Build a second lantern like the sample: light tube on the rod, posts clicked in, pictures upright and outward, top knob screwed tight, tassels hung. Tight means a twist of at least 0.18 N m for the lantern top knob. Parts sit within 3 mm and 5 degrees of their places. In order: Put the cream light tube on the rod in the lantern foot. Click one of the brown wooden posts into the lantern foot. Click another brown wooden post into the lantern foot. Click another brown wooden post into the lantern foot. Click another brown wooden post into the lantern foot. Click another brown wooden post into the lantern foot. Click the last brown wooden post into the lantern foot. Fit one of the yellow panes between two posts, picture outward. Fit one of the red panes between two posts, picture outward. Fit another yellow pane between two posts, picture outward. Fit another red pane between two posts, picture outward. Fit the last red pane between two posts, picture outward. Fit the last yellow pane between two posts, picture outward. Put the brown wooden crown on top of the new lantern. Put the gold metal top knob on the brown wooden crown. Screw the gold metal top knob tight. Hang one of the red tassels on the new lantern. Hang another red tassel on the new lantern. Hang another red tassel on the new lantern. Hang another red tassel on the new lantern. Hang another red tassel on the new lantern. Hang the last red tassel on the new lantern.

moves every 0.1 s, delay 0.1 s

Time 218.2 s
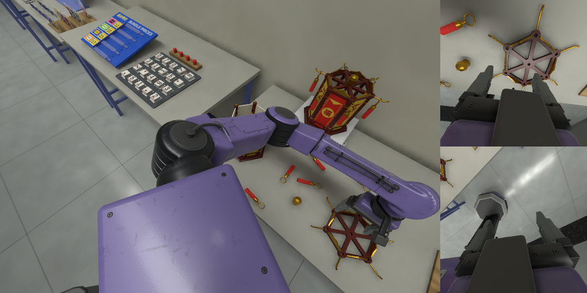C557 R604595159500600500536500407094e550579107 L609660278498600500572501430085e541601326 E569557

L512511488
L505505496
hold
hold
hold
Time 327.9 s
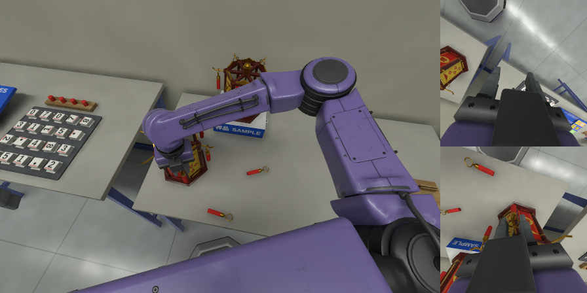C557 R470636312500600500404500473026e551563323 L382603275500600500403500476056e373572195 E486557

R500501501
hold
hold
R500501500501501501500
R500503500502502501500
R500502500502502501500
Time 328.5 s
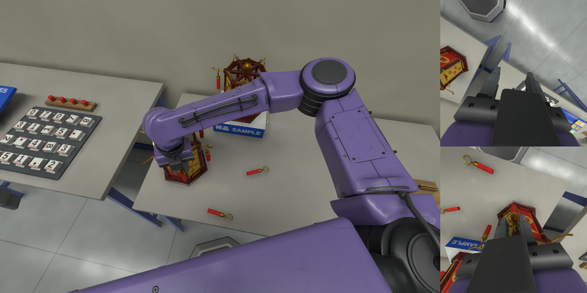C557 R470636313500600500404500474026e551563323 L382603275500600500403500476056e373572195 E486557

R500501500501501501510
R500500500500501500507
R500500500500500500500
hold
R500498500 L502500501500500500486
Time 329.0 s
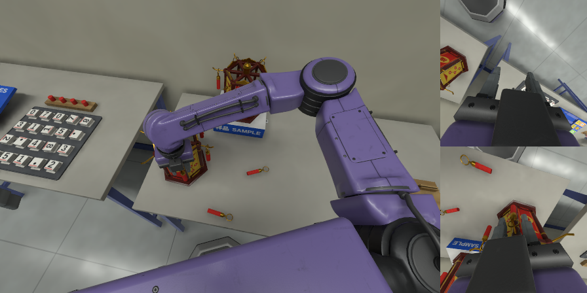C557 R470637313499600502403500476033e551563323 L382603275500600500403500476056e373572195 E486557

R501488500 L511501508500498500500
R501475500e503487498 L522502516500495500500
R501459500e504479496 L536503526500492500500
R502447501e506473494 L548505532500490500500
R508441502e513470493 L556507534500489500500
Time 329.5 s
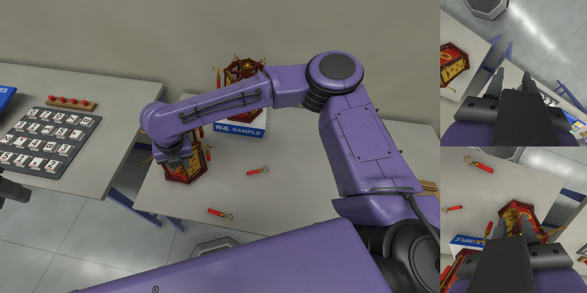C557 R470628313499600502403499475033e553559322 L389604280500600500404500471042e370572202 E486557

R515442503e518470492 L561509533500488500500
R526454505e527477493 L564511530500487500500
R536468508499500499500e536484493 L566513526501487500500
R549483512e547496494 L567515522501486499500
R558493514e557503492 L567517518501486499500
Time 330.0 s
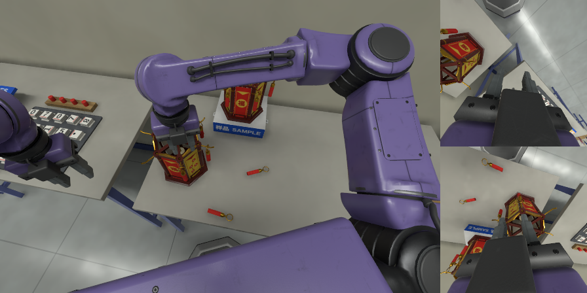C557 R479605315499600502403499475033e563547319 L417608295499600500412499453042e368572230 E486557

R565499516e563510489 L568520512500486500500
R568501516e564513483 L568522506500487500500
R569501517e563516478 L568524500500487500500
R569501517e560519473 L566526495501487499500
R568501518499501499500 L564527489501487499500
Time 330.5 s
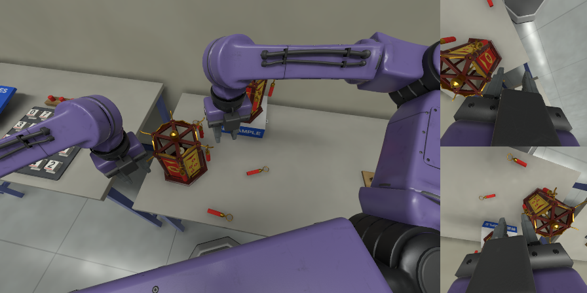C557 R507603322498600502403499475033e592551312 L449618300499600499425499434042e377573258 E486557

R568502519 L563530485501488499500e538507545
R568501519 L560533482500488499500e542511541
R569501516 L557538482500487499500e544517537
R570501511 L553543483500487499500e543522531
R570502505 L550548484500486499500e545528526
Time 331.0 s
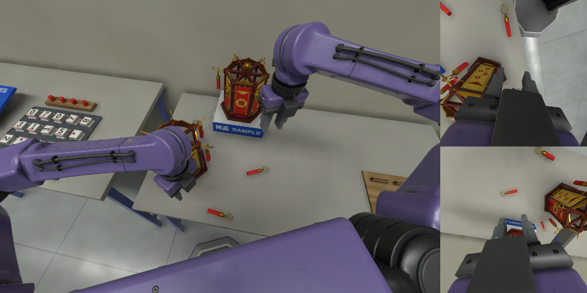C557 R539603330498600501403499476033e615561296 L478632293499600500440499420042e395576279 E486557

R570501497 L547552486500486499500e545533520
R570501491499500498500 L544554488501486499500e546533515
R566501487 L541553489501487499500e542534509
R560501485 L537550491501488499500e539533504
R547501486 L529541493500490500500e531527501
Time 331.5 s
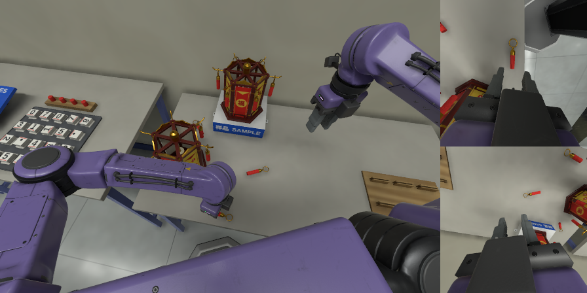C557 R571603329499600501403499476033e629573273 L500656287500600500459500409042e417591289 E486557

R535501489 L521531495500492500500e523520499
R519501493 L511518498
R508501497 L504508499501498499500
hold
hold
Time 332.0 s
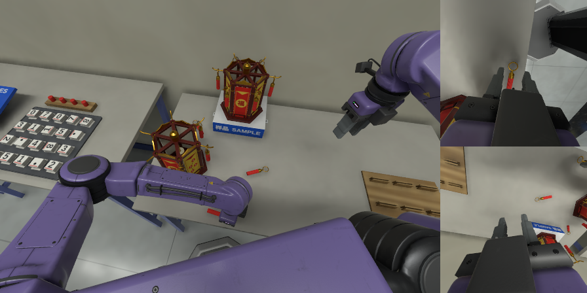C557 R586603325500600500403500476033e631579261 L509669285500600500469500405042e427599289 E486557

hold
L500511501
L500522501
L499529500e502517494
L499527500e502517493
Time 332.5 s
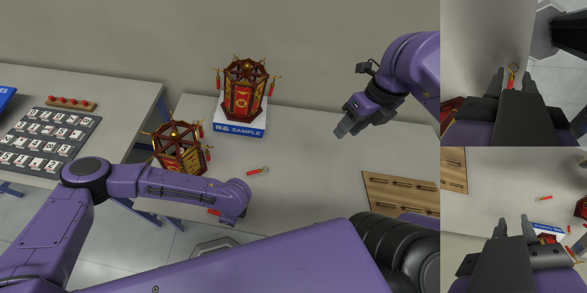C557 R586603325500600500403500476033e631579261 L509673285500600500469500405042e427601288 E486557

L499518500
L500507500500500500460
L500501500500500500460
L500500500500500500460
hold
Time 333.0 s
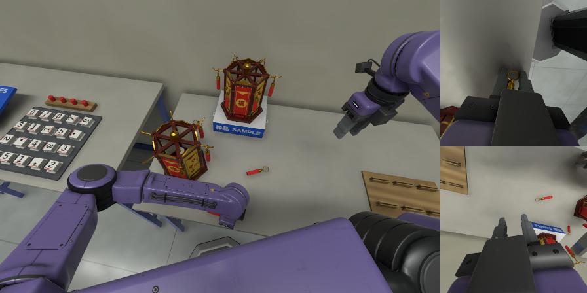C557 R586603325500600500403500476033e631579261 L509680285500600500469500405026e428605286 E486557

L500498500
L499491500500499500500
L497481500500498500500
L491472501500496500500e488485504
L483464502500493500500e480479504
